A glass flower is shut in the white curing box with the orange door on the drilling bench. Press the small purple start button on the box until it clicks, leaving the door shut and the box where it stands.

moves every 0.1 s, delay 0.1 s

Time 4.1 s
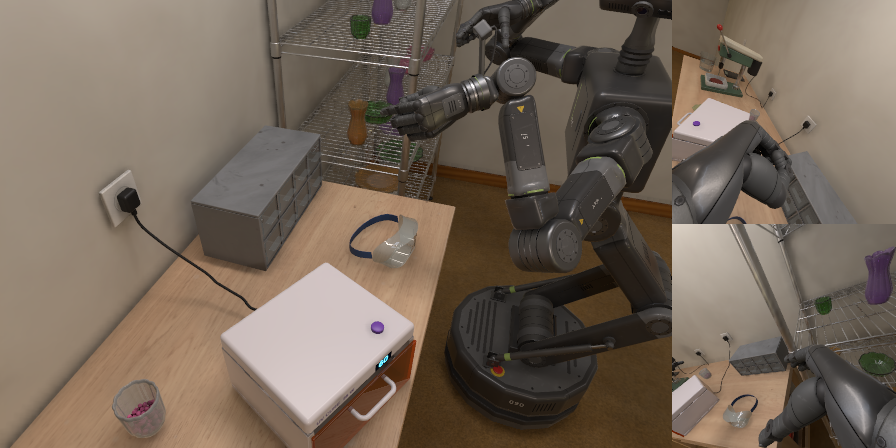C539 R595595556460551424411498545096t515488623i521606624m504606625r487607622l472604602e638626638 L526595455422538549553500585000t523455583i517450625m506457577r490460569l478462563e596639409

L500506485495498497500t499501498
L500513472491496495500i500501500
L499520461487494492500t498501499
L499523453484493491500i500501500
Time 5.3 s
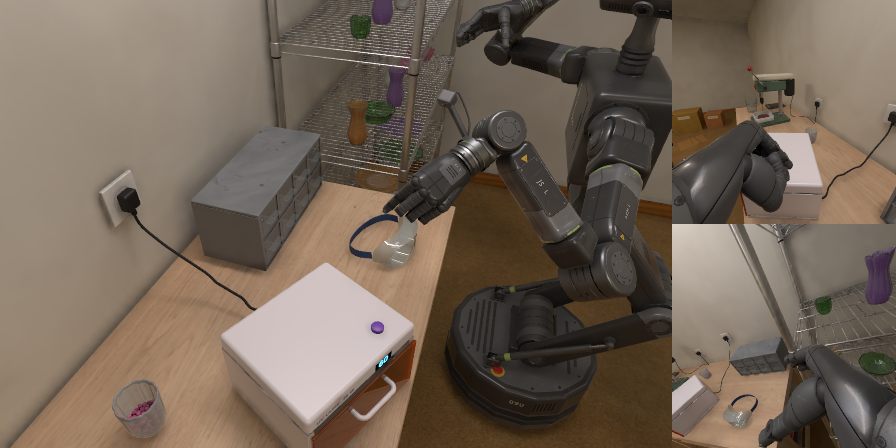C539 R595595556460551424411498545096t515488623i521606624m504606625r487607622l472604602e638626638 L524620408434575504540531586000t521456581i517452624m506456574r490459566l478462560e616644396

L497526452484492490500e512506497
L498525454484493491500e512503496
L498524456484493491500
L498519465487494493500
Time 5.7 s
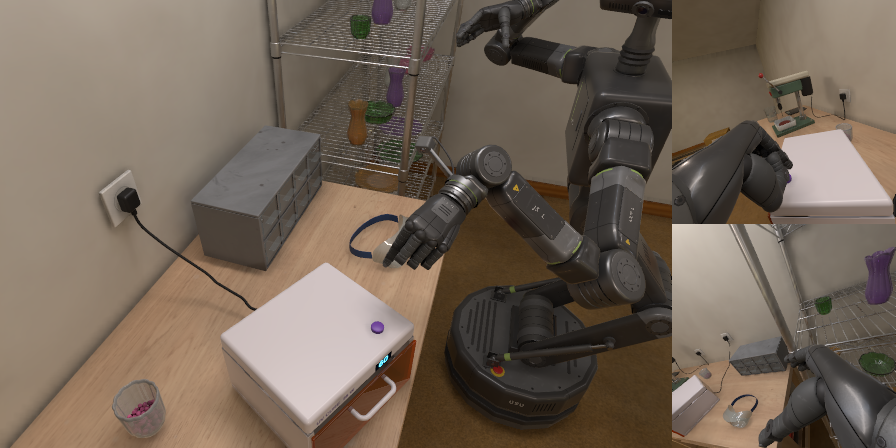C539 R595595556460551424411498545096t515488623i521606624m504606625r487607622l472604602e638626638 L523632384446581477536547580000t521456581i517452624m506456574r490459566l478462560e622647395

L499513475491496495500
L500506488495498498500
L500502496
hold
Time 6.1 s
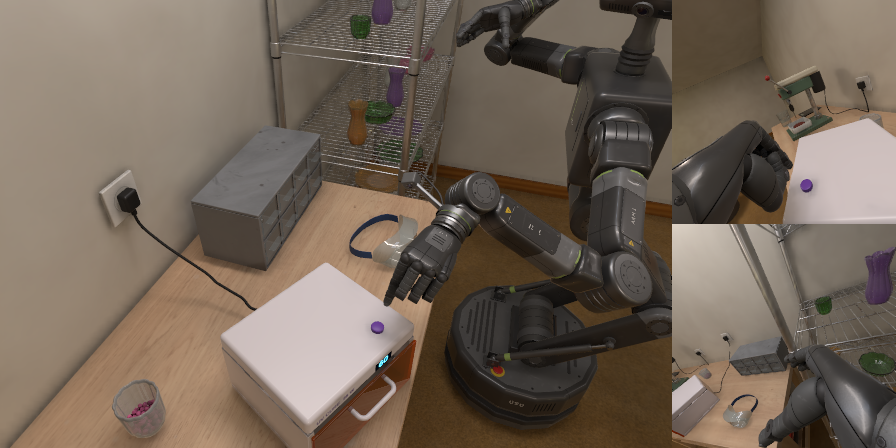C539 R595595556460551424411498545096t515488623i521606624m504606625r487607622l472604602e638626638 L522637375453581465535554576000t521456581i517452624m506456574r490459566l478462560e623648395

hold
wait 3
L501497503
hold
hold
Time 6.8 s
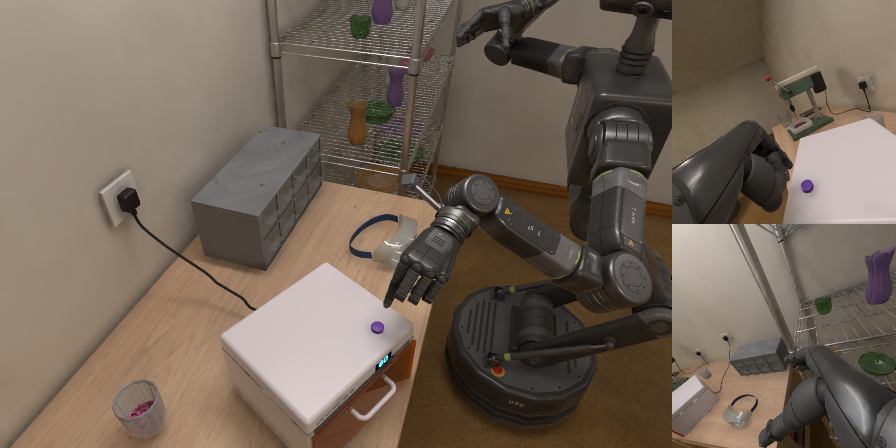C539 R595595556460551424411498545096t515488623i521606624m504606625r487607622l472604602e638626638 L522637375452581465535554577000t521456581i517452624m506456574r490459566l478462560e623648395

hold
L496507500
L492515499
L491522499500500499500
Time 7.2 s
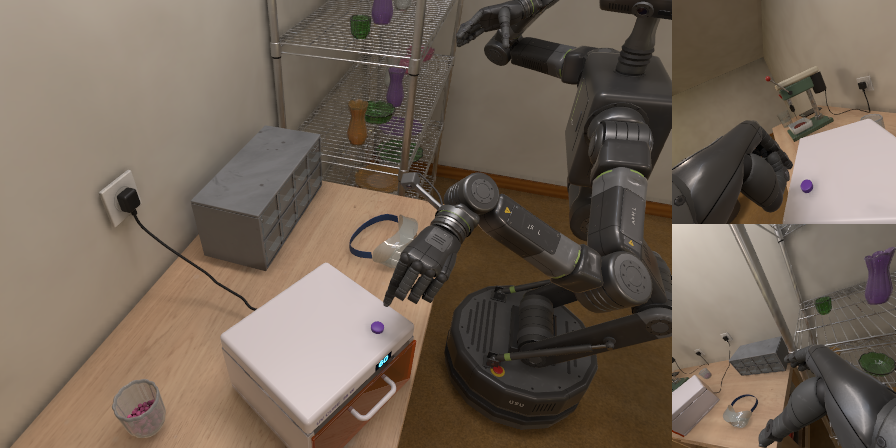C539 R595595556460551424411498545096t515488623i521606624m504606625r487607622l472604602e638626638 L522638375452581465535554576000t521456581i517452624m506456574r490459566l478462560e623648395

L494523500e502504501
L498519501
L500513501
L501509501
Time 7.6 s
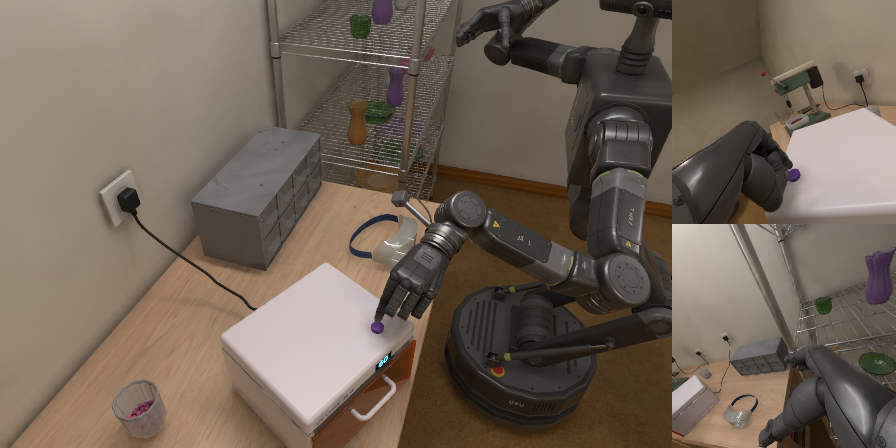C539 R595595556460551424411498545096t515488623i521606624m504606625r487607622l472604602e638626638 L519647374453581465535554577000t521456581i517452624m506456574r490459566l478462560e623650395

L500507501
L500506501
L500505501
L500504500
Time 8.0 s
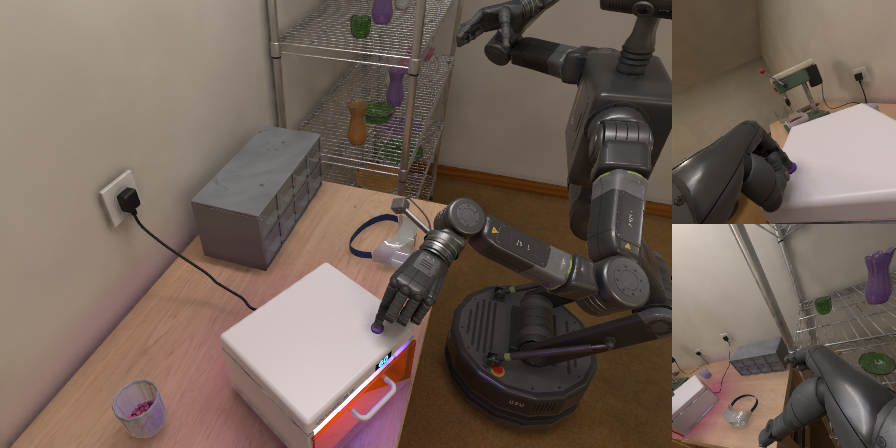C539 R595595556460551424411498545096t515488623i521606624m504606625r487607622l472604602e638626638 L519650374453581465535554576000t521456581i517452625m506456574r490459566l478462560e624652396

L500503500
hold
hold
L501491501
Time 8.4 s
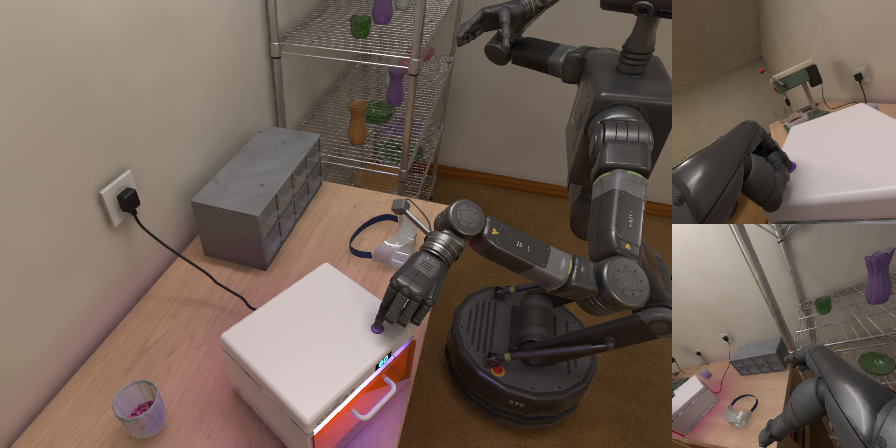C539 R595595556460551424411498545096t515488623i521606624m504606625r487607622l472604602e638626638 L519650374453581465535554576000t521456581i517452625m506456574r490459566l478462560e624652396

L502478502
L506461505
L511449510e494478494
L518447515e496478494
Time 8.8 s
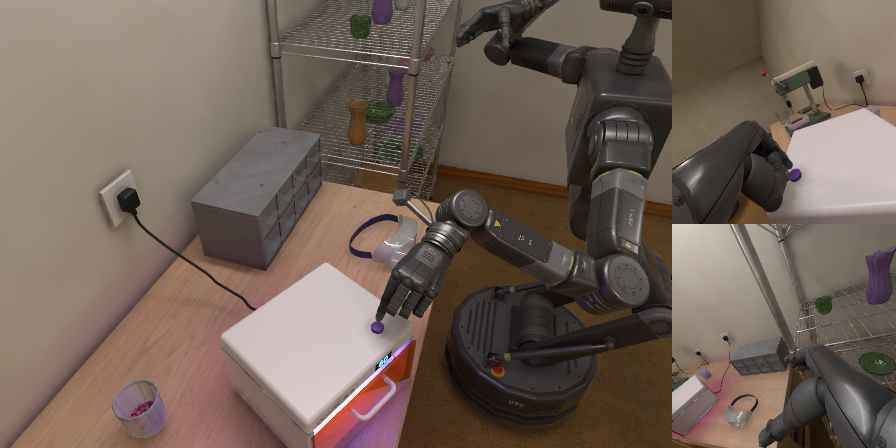C539 R595595556460552424411498545096t515488623i521606624m504606625r487607622l472604602e638626638 L520643375453581465535554577000t521456581i517452625m506456574r490459566l478462560e623649395

L521452517
L519466515
L513479510
L506491505
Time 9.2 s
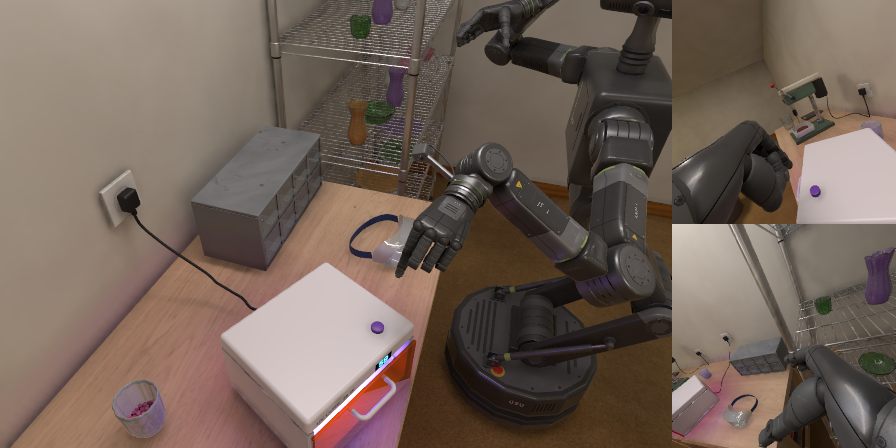C539 R595595556460551424411498545096t515488623i521606624m504606625r487607622l472604602e639626638 L527625381453581465535554576000t521456581i517452625m506456574r490459566l478462560e621642394

L502496502
hold
hold
hold
